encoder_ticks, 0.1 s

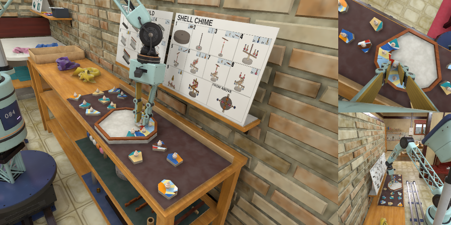R joints 4 44 96 -12 44 121, 828 -104 62, -7 -15 -99, -90 44 0, 28. Torso joints 22. Base. Camera 975 -872 522, -4 88 -48, 99 8 7
2091,2550,3135,1907,2554,3430,28,22,0,0,2048

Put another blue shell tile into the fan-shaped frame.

2090,2546,3134,1909,2559,3429,28,22,0,0,2048
